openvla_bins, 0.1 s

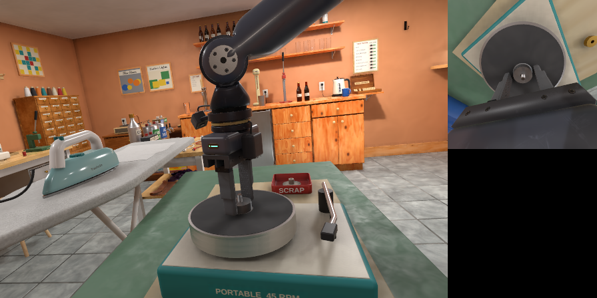R 26 86 447, 12 97 20, 51 -23 83, 50. Base. Camera 303, -12 -97 -20

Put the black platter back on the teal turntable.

128 128 128 128 128 128 133 128 128 128
